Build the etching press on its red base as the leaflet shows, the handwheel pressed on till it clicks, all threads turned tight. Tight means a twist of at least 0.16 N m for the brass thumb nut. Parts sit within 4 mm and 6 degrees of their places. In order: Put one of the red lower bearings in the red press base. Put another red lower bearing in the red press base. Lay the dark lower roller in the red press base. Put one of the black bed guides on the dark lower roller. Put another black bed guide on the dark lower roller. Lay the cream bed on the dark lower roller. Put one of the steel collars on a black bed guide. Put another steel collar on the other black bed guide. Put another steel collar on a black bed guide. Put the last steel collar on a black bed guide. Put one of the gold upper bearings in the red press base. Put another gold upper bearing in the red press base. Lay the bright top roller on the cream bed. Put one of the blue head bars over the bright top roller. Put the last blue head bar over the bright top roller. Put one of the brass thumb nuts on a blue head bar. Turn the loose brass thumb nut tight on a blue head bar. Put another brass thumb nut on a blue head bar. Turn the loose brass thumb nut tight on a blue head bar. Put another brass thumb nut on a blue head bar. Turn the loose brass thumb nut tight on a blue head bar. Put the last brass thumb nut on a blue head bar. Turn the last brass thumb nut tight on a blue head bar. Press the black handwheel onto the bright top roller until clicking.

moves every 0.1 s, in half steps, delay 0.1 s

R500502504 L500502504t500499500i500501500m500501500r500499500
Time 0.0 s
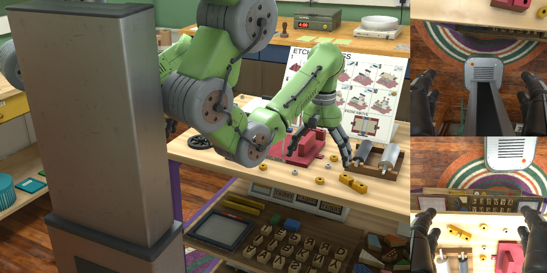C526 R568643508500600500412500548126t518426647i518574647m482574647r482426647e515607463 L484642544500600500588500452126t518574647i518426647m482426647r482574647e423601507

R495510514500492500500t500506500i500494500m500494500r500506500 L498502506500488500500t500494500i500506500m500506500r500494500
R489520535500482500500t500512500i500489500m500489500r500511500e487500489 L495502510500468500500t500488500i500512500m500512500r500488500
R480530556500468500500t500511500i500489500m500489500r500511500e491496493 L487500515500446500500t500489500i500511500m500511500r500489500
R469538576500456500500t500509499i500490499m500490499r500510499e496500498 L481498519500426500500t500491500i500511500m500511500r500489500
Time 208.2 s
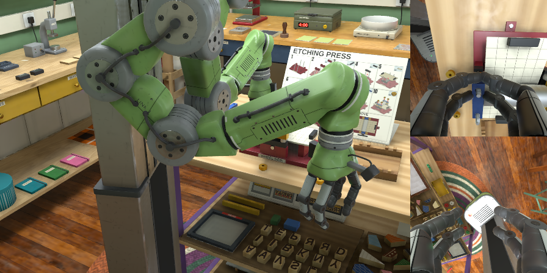C526 R553631428500600500420500439048t518468646i518532647m482532646r482468647e481594442 L540650578508600495553500585000t518508640i518498639m482485646r482514645e497605517

L500502500t500510504i500487506m500506498r500496499
Lt500510504i500485506m500504499r500498500
Lt500506503i500490504
Lt500501501i500497501
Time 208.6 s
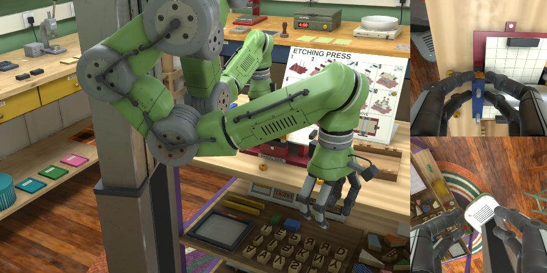C526 R553631428500600500420500439048t518468646i518532647m482532646r482468647e481594442 L540650578508600495553500585017t518518645i518485645m482483646r482515645e497605517

Lt500499500i500501500
Lt500498500i500502500
Lt500497500i500504499m500507498r500495499
Lt500484493i500522489m500526488r500476489
L500500500t500473486i500536477m500541475r500461476
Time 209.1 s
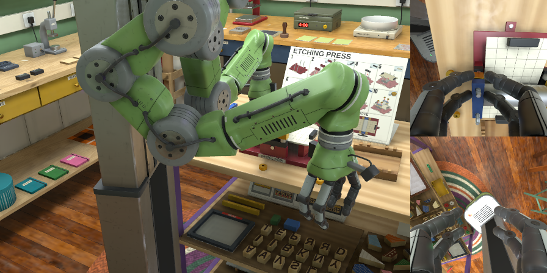C526 R553631428500600500420500439048t518468646i518532647m482532646r482468647e481594442 L540650578508600495553500585012t518515645i518487645m482483646r482515646e497605517

L500494500t500473483i500535474m500545468r500457469
L500490500t500481489i500525483m500542472r500460473
Lt500488493i500517490m500534480r500467481
Lt500494497i500508496m500526487r500475488
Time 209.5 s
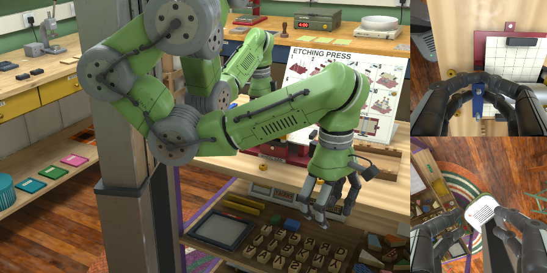C526 R553631428500600500420500439048t518468646i518532647m482532646r482468647e481594442 L541648578507600495553500585000t518507642i518498639m482485646r482514645e497604518

Lt500501500i500500501m500517493r500484494
Lt500508502i500490504m500507497r500494498
Lt500510503i500487505m500503499r500498499
Lt500507503i500489504r500497499
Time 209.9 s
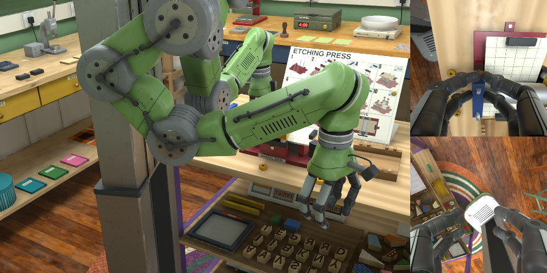C526 R553631428500600500420500439048t518468646i518532647m482532646r482468647e481594442 L540648578507600495553500585004t518513643i518493642m482484646r482516646e497604518

Lt500490496i500513494m500523490r500478490
Lt500475487i500533479m500538477r500462477
Lt500471483i500538473m500545469r500456469
Lt500481488i500525482m500542471r500458472
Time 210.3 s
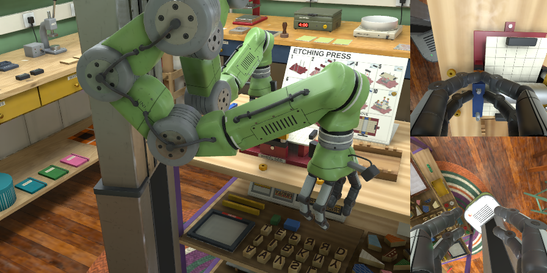C526 R553631428500600500420500439048t518468646i518532647m482532646r482468647e481594442 L540648578507600495553500585000t518508641i518498639m482485646r482515646e497604518

Lt500488493i500517490m500535480r500466480
Lt500494497i500508496m500527487r500474487
L498502500500500496500t500501500i500500501m500518493r500483493
L498504502497500492500t500508502i500490504m500508497r500492497
L498506502495498492500t500511503i500486505m500503498r500498499
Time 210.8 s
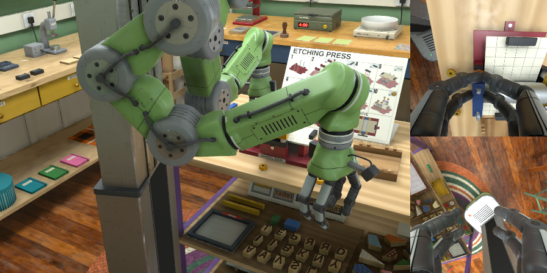C526 R553631428500600500420500439048t518468646i518532647m482532646r482468647e481594442 L540648578509599495553500585000t518510642i518496640m482485646r482515646e497604517

Lt500504502i500494503m500509497r500491497
L500508500t500486494i500518490m500528486r500473486
L500510500t500472484i500536475m500543472r500458472
L498512500t500474484i500533475m500545468r500457469
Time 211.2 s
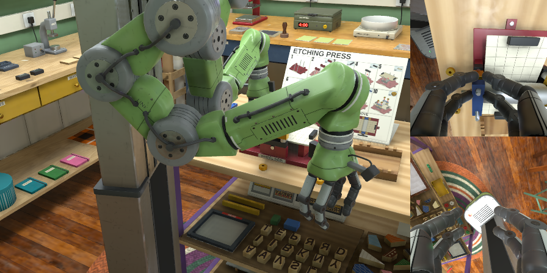C526 R553631428500600500420500439048t518468646i518532647m482532646r482468647e481594442 L540649578512599493552500585000t518508641i518497640m482484646r482514645e498605517

L498512500t500484491i500521486m500539475r500463476
L500508500t500491496i500512494m500531483r500470484
L500506500t500498499i500504499m500523490r500479491
Lt500504502i500495503m500514495r500488496
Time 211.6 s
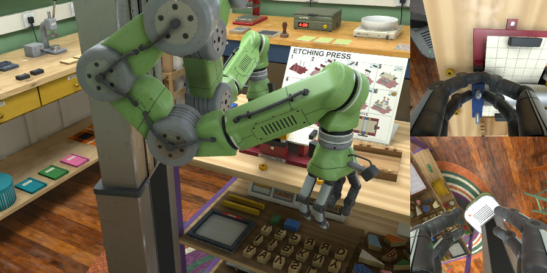C526 R553631428500600500420500439048t518468646i518532647m482532646r482468647e481594442 L540650578512599493552500585000t518508641i518497639m482484646r482514645e498605516

Lt500511504i500486506m500504499r500498500
Lr500498500
Lt500494497i500508496m500522490r500481492
Lt500487494i500516492m500524488r500479490
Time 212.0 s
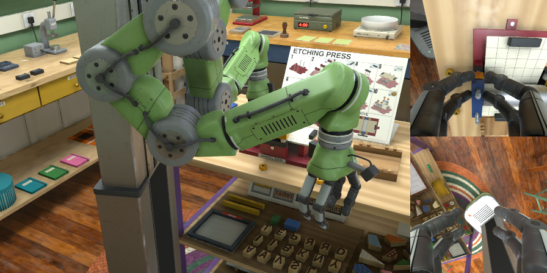C526 R553631428500600500420500439048t518468646i518532647m482532646r482468647e481594442 L540650579512599493552499585014t518517645i518487644m482483647r482514645e498605516

Lt500495498i500506497m500514494r500489495
L500504500t500512504i500485505m500500499r500503500
Lt500517505i500478507m500493501r500510502
Lm500492501r500511502
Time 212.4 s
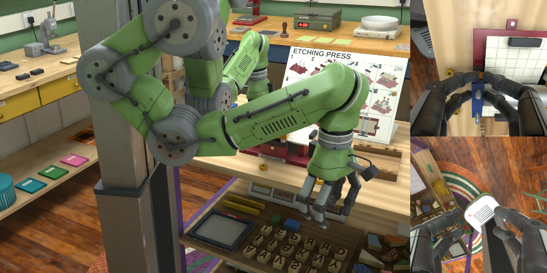C526 R553631428500600500420500439048t518468646i518532647m482532646r482468647e481594442 L540650579512599493552500585012t518516644i518488643m482482646r482515645e498605516

Lt500506502m500493501r500511502
Li500497500m500497500r500510502
Lt500499500r500509502
L502504500
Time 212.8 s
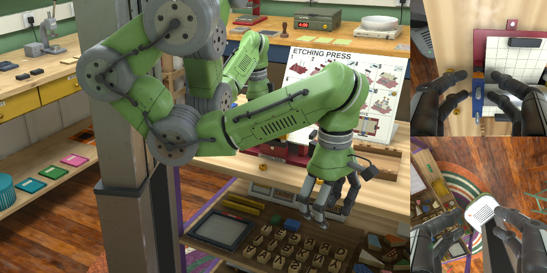C526 R553631428500600500420500439048t518468646i518532647m482532646r482468647e481594442 L540650579512599493552499585035t518526647i518475647m482475647r482523646e498605516

Lt500505500i500495500m500495500r500513502
L502500500t500506500i500494500m500493500r500515501
L502490500r500515501
L502470500m500497500
